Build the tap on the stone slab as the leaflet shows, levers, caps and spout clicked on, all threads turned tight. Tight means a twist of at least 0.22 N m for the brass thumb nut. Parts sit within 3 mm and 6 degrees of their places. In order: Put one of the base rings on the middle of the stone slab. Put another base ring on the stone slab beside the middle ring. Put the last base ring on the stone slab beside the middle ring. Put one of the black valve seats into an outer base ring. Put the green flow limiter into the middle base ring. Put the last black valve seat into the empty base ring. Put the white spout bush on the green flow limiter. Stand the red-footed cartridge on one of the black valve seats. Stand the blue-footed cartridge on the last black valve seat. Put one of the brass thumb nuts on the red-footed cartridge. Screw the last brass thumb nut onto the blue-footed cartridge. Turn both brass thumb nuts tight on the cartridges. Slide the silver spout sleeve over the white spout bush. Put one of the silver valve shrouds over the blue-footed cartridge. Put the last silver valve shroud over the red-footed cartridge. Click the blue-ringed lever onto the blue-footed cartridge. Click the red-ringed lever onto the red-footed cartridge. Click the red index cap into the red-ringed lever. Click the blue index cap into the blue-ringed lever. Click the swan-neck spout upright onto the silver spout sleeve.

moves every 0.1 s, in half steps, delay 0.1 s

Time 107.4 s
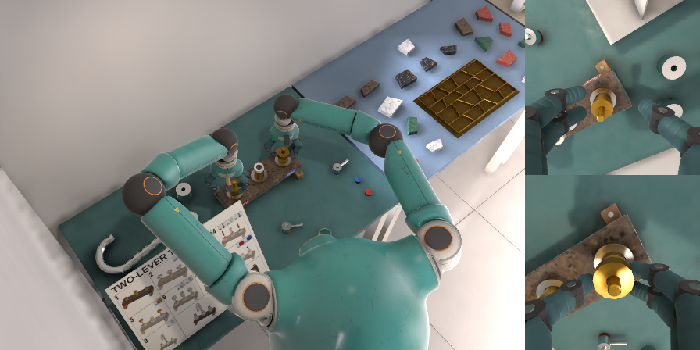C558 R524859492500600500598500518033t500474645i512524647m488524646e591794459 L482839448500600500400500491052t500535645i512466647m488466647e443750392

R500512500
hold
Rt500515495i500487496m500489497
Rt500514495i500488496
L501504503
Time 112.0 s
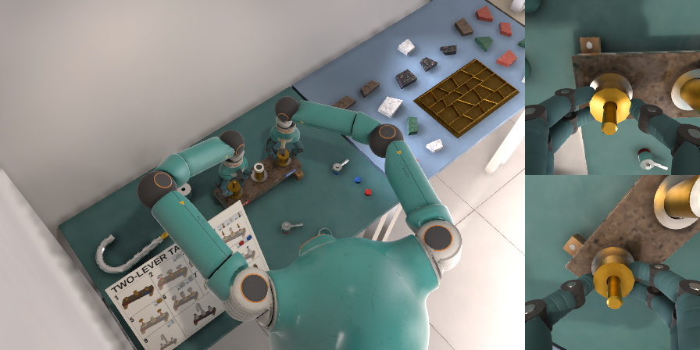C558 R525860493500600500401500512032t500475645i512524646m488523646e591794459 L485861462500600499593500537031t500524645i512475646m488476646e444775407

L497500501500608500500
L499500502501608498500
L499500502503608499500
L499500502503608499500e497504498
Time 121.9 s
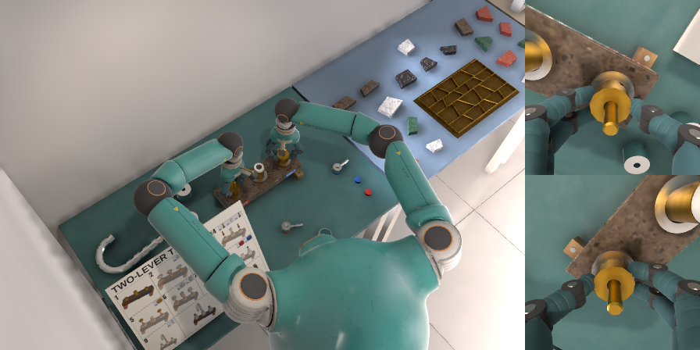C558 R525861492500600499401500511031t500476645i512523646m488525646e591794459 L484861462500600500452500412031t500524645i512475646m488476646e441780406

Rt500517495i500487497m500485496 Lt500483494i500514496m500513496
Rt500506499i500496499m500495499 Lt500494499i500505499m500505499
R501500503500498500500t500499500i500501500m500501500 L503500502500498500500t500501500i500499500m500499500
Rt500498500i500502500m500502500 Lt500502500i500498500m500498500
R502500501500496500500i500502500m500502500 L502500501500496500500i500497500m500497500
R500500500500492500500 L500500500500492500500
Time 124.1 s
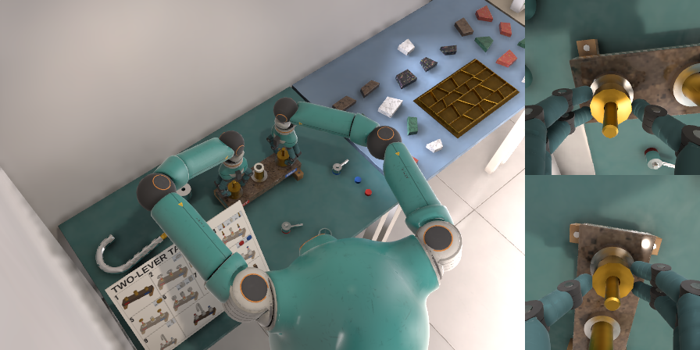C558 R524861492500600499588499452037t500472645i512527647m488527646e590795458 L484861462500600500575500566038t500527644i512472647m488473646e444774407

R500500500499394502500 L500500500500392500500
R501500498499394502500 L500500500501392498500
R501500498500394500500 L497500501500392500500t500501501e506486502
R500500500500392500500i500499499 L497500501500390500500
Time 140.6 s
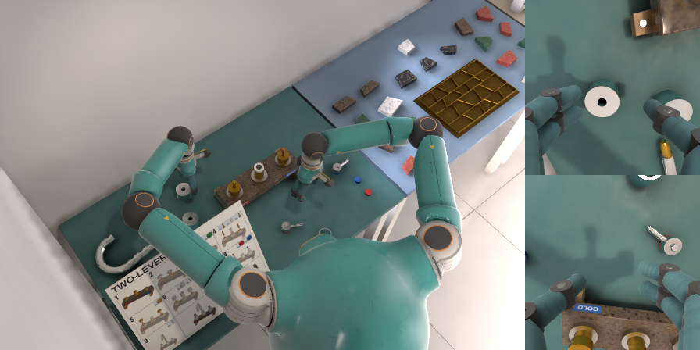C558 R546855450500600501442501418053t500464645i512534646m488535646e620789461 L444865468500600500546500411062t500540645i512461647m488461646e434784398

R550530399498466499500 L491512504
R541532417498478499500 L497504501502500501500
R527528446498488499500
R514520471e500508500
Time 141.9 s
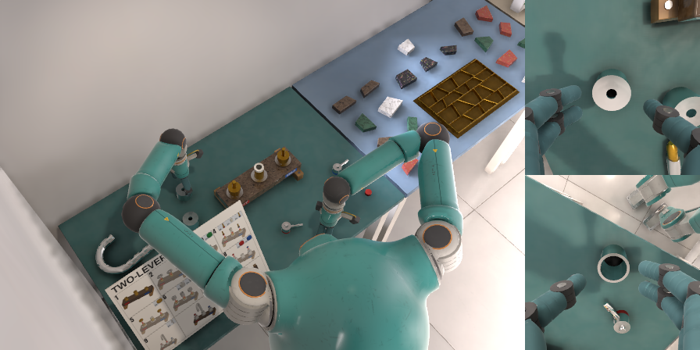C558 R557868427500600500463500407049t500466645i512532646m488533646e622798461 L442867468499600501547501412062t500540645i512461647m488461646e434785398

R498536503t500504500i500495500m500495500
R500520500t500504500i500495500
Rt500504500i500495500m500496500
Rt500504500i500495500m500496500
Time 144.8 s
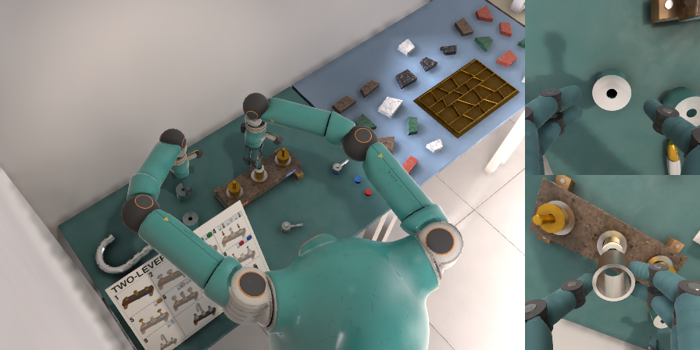C558 R502841479500600499463499407032t500475645i512524646m488524646e570785449 L442867468499600501547501412062t500540645i512461647m488461646e434785398

hold
R500500500
hold
hold
R509506494
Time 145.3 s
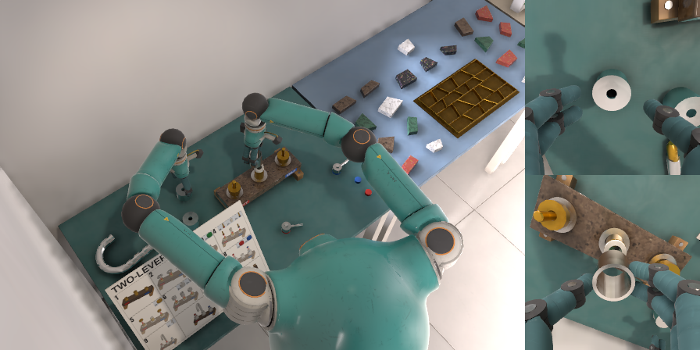C558 R502841479500600500463499407032t500475645i512524646m488524646e571785449 L442867468499600501547501412062t500540645i512461647m488461646e434785398

R515510488
R514510490
R508508495
R504510498
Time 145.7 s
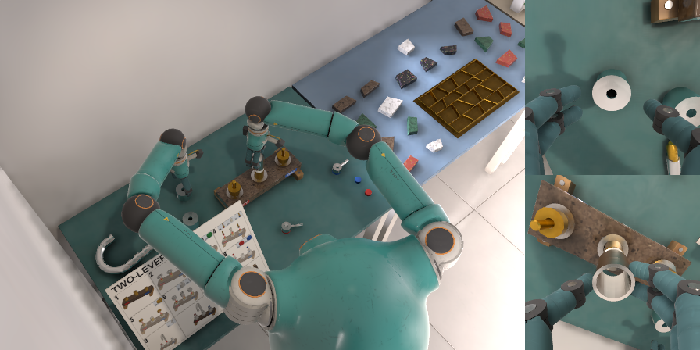C558 R504843478499600500463500407032t500475645i512524646m488524646e575786452 L442867468499600501547501412062t500540645i512461647m488461646e434785398

R501512498
R500508500
hold
hold
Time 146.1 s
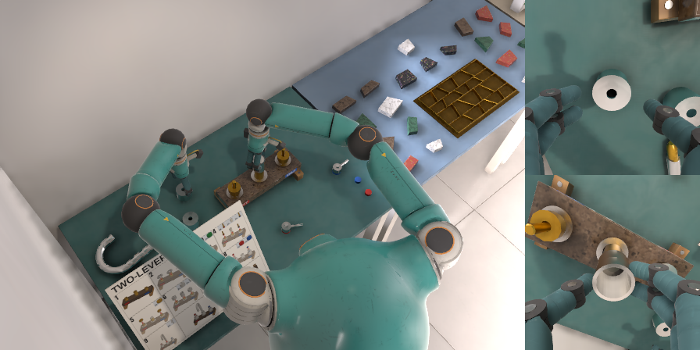C558 R504845477500600500463500407032t500475645i512524646m488524646e575787452 L442867468499600501547501412062t500540645i512461647m488461646e434785398

hold
R500516500
R500532500
R500540500
R500540500
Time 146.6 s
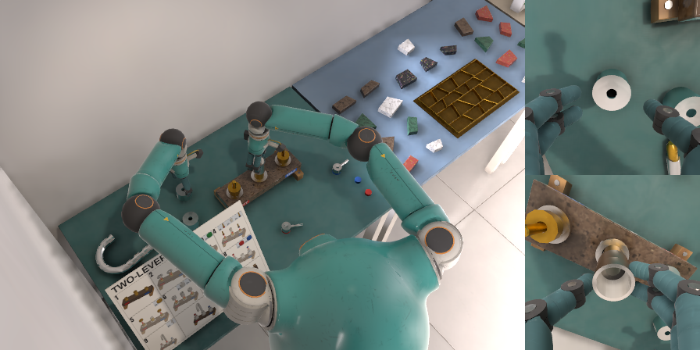C558 R504850477499600499463499407032t500475645i512524646m488524646e575790452 L442867468499600501547501412062t500540645i512461647m488461646e434785398

R500536500
R500526500
R500512500
R500504500
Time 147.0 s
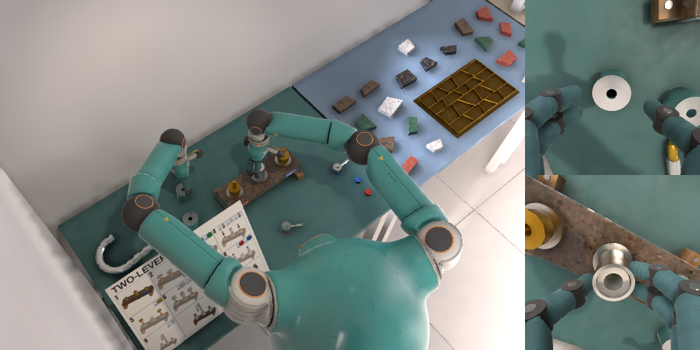C558 R504857477500600500463499407032t500475645i512524646m488524646e575793452 L442867468499600501547501412062t500540645i512461647m488461646e434785398

hold
hold
Rt500508498i500494499m500494499 L498528499498500499500t500495500i500505500m500505500
R500500500500498500500t500501500i500499500m500499500 L497552498
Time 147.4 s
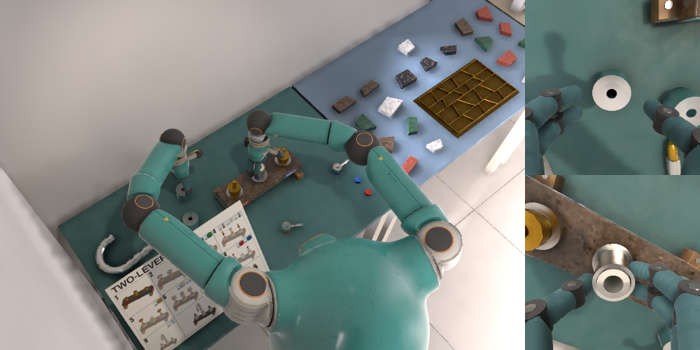C558 R505857477499600500463499407032t500475645i512524647m488524646e575793452 L442869468500600500547500412060t500539645i512462647m488462646e434786398

Rt500498500i500501500m500501500 L497552498t500495500i500505500m500505500
Rt500497500i500503500m500503500 L497534501t500495500i500505500m500505500
R500496500t500497500i500504500m500504500 L498518499t500495500i500505500m500505500
R500490500t500493500i500507500m500507500 L500506500t500495500i500505500m500505500
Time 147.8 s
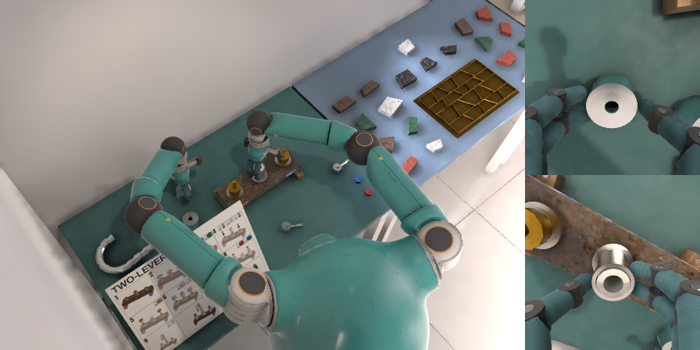C558 R504857477500600500464499407038t500471646i512527647m488527647e575793452 L441877468500600500547500412048t500533645i512468647m488468646e435791400

R506474502t500495500m500506500 Lt500495500i500505500m500505500
R517462503500494500500t500496500 Lt500500501i500505500m500505500
R546454510500480500500 Lt500497499i500503499m500502499
R578454519500466500500m500501500 Lt500490498i500506499m500505499
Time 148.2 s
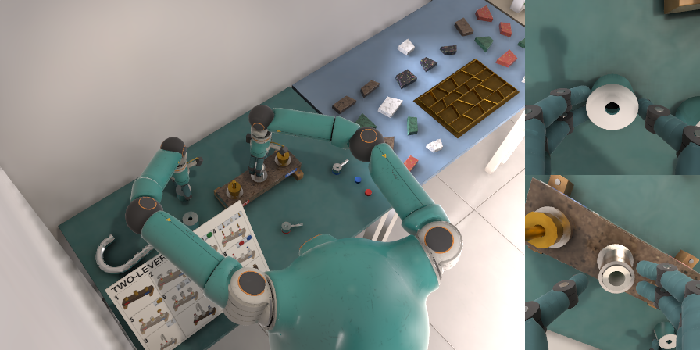C558 R509849478499600500471500404049t500466646i512532647m488532647e581789455 L441878468500600500547500412044t500532646i512471647m488472647e435791400

R603472525500454500500 Lt500484496i500510498m500509498
R613494527498444499500 Lt500484495i500511497m500511497
R616514526498440499500 Lt500484495i500513496m500512497
R615526528501440498500 L503496499m500513497
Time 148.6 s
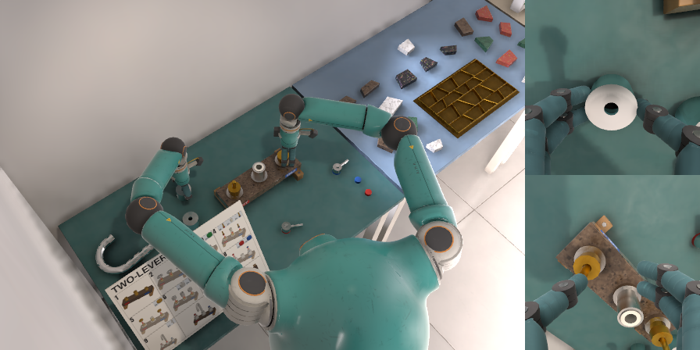C558 R533847484499600500510500401050t500466646i512533647m488533647e605787461 L441878468500600500547500412041t500529645i512471647m488471646e435791400

R613536527501440498500 L515482502
R608542523498440499500 L532462509i500513497
R605552524498444499500 L559446519
R597558523498452499500 L584434525e528462530
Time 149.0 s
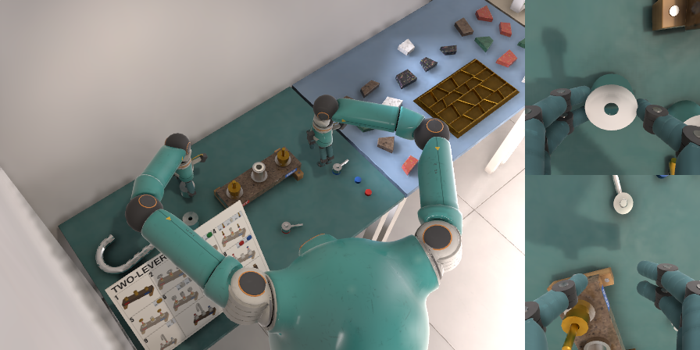C558 R557856490499600500552501415050t500466646i512533647m488533647e626791460 L449870470500600500547500412041t500529645i512471646m488472646e436787401

R576560518500466500500 L601430528
R554554513500480500500 L608430528
R529540507 L611436530
R514524504 L610438532
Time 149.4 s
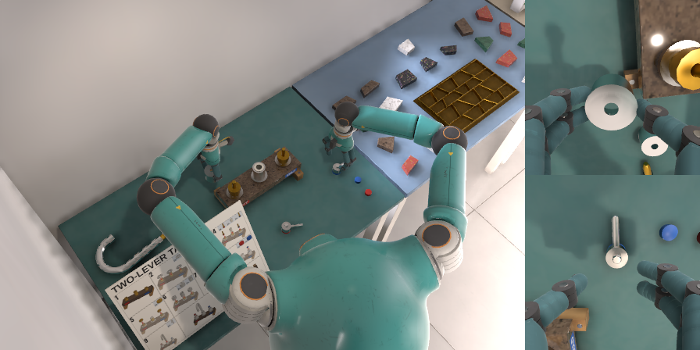C558 R570867493499600500566500425050t500466646i512533647m488533647e635796458 L472855476500600500547500412041t500529645i512471646m488472646e446780409

R506514502 L613442531
L616446531e576474548
L617450532
L617458532
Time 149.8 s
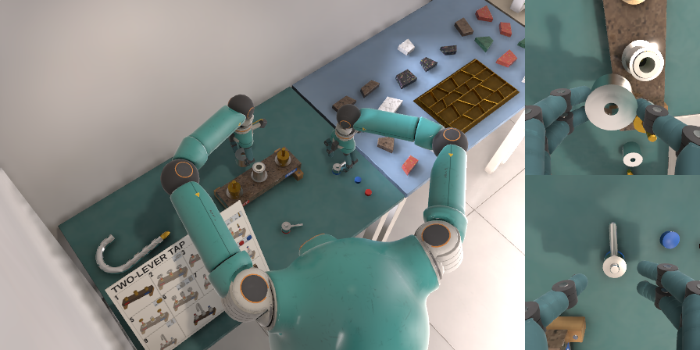C558 R571869493500600500566500425050t500466646i512533647m488533647e636797458 L498843484500600500547500412041t500529645i512471646m488472646e462774420

L602476529
L582492524
L554506515
L528514508500500500500
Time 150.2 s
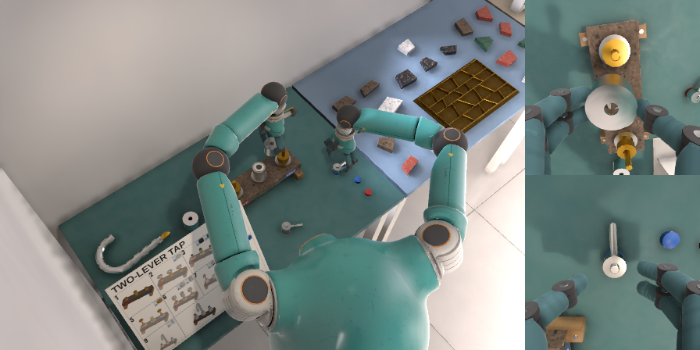C558 R571869493500600500566500425050t500466646i512533647m488533647e636797458 L516840489500600500547500412041t500529645i512471646m488472646e477775426

L508512503
L500504500
hold
hold
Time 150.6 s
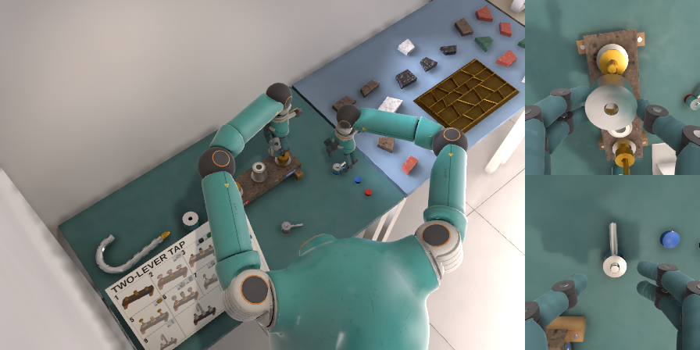C558 R571869493500600500566500425050t500466646i512533647m488533647e636797458 L517842489500600500547500412041t500529645i512471646m488472646e479776427

L511502505
L520502510
L525504513
L524504515
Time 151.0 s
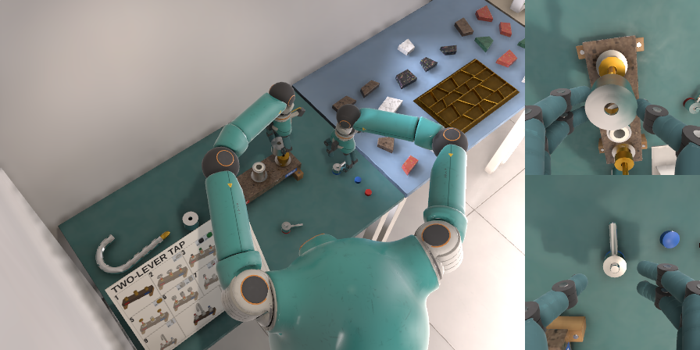C558 R571869493500600500566500425050t500466646i512533647m488533647e636797458 L521843491500600499547500412041t500529645i512471646m488472646e483778428

L517504511
L508504505
L503510502
L502516501
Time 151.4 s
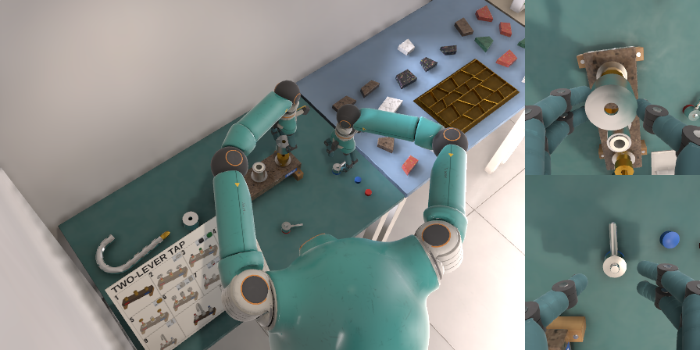C558 R571869493500600500566500425050t500466646i512533647m488533647e636797458 L523844493500600499547500412041t500529645i512471646m488472646e487779429

L500524500
L500530500
L500538500
L500540500
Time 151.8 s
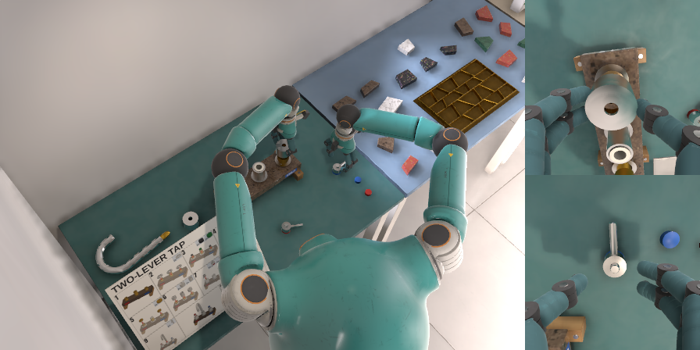C558 R571869493500600500566500425050t500466646i512533647m488533647e636797458 L523851493500600500547500412041t500529645i512471646m488472646e487783429

L501540498
L501538498
L500532500
L499522502
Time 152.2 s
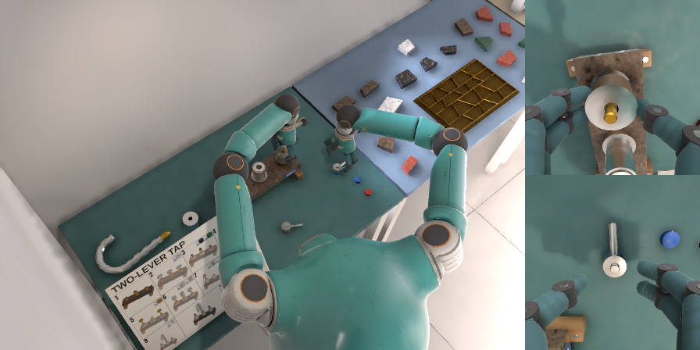C558 R571869493500600500566500425050t500466646i512533647m488533647e636797458 L523859493500600499547499412041t500529645i512471646m488472646e487787430

L499510502
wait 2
Lt500488497i500510498m500510498
L500500500500498500500t500496499i500503499m500503499
Lt500501500i500499500m500499500
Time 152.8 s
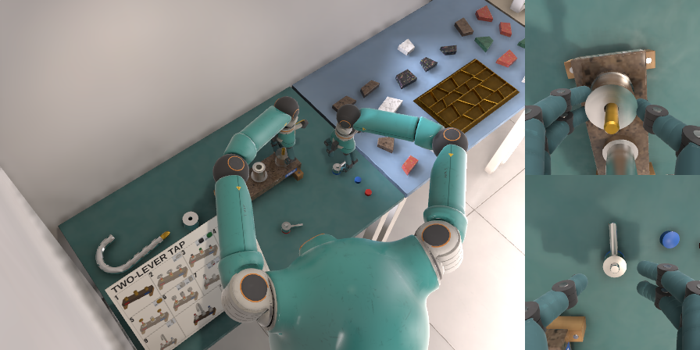C558 R571869493500600500566500425050t500466646i512533647m488533647e636797458 L523860493500600500547500412041t500529645i512471646m488472646e487788430

Lt500502500i500498500m500498500
L500496500t500503500i500497500m500497500
L498488499t500504500i500496500m500496500
L495472497t500508500i500492500m500491500
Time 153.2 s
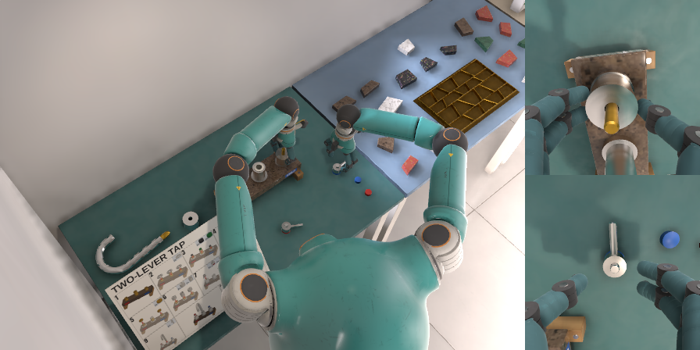C558 R571869493500600500566500425050t500466646i512533647m488533647e636797458 L523860493500600500548500412047t500533645i512468646m488469646e487787430

L488454490
L466436476e449446484
L439432459
L414448441
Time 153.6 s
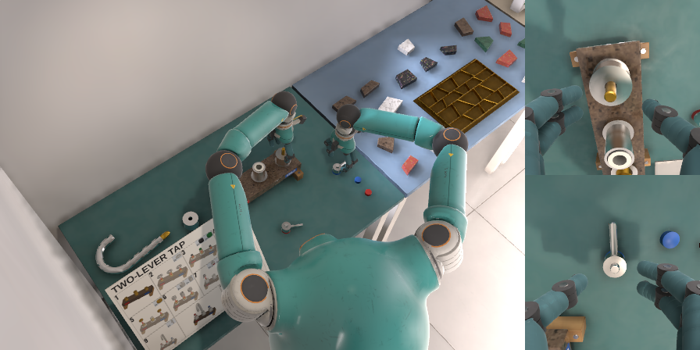C558 R571869493500600500566500425050t500466646i512533647m488533647e636797458 L518849489500600500548500412061t500540645i512461646m488461646e476777426

L400474430
L393498425
L393514425
L397524428e409494426
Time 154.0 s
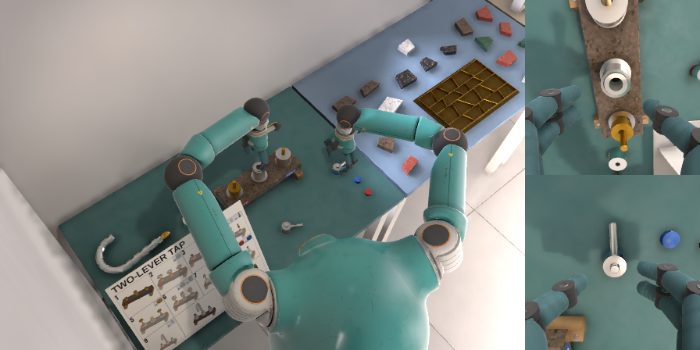C558 R571869493500600500566500425050t500466646i512533647m488533647e636797458 L496844473500600500548500412062t500540645i512461646m488461646e451772412

L398530429e419498423
L398538429e426508422
L400544430e433512419
L402550431e441514420
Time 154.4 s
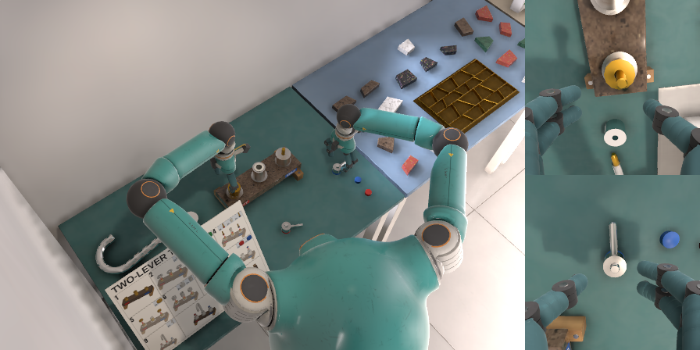C558 R571869493500600500566500425050t500466646i512533647m488533647e636797458 L473852457500600500548500412062t500540645i512461646m488461646e434774394

L406552436500502500500e450514421
L419552444e464516437
L437544458500500500500e476512452
R500502500 L459536472
